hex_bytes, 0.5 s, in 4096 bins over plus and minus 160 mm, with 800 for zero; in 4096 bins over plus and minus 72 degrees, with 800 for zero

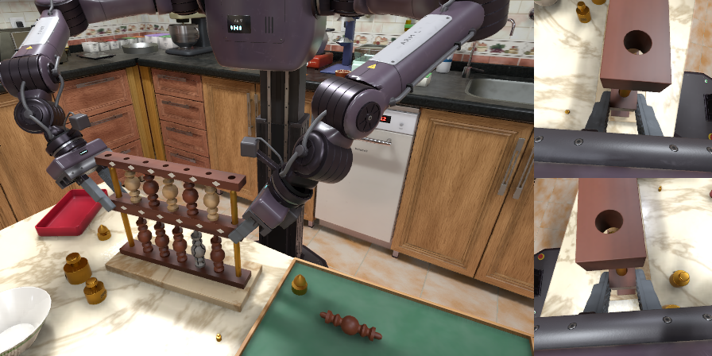R -309 364 569, 60 77 -22, -35 0 -94, 29. L -48 364 471, -59 77 22, 35 0 94, 29. Base. Camera 512, 0 48 87, 100 1 0

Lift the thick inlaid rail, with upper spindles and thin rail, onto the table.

8C3804715800800800FFD8C57FD715800800800FFF800800800
